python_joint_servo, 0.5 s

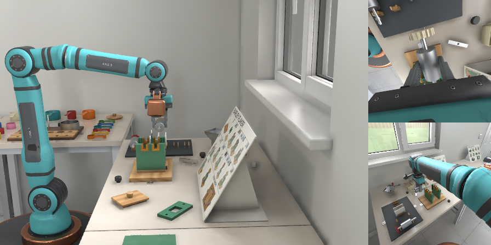R joints -10 -9 108 0 79 86, 562 88 154, 2 0 -100, 97 25 2, 38. Camera 1094 -1551 586, -25 94 -24, 97 25 -2
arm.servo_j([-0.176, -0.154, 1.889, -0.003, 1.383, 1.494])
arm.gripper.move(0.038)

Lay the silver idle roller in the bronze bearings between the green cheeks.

arm.servo_j([0.039, -0.121, 1.859, -0.002, 1.391, 1.270])
arm.gripper.move(0.028)
